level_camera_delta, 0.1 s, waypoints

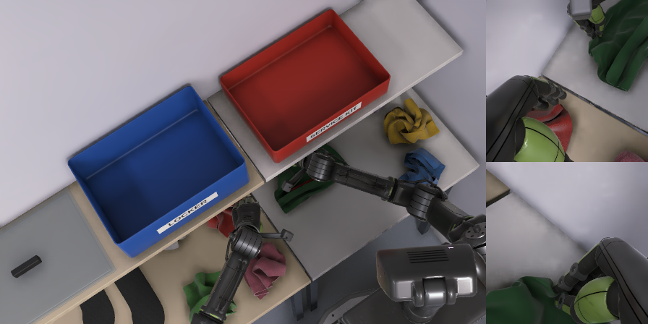R -47 1911 766, -9 99 12, -59 -15 79, 0, tips 14 40 125, 22 50 126, 4 50 125, -13 47 122, -28 49 109. L -142 1830 543, 0 100 0, 7 0 -100, 96, tips 18 12 123, 21 -106 124, 4 -106 125, -12 -107 122, -29 -105 102. Base. Camera 1932, -9 92 37, 100 10 0

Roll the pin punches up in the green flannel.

R503487497501500500501t504533484i497481491m501491495r500500500l500500500 L500500500500500500500t497501500i500500500m500500500r500499499l501500500 B500500500
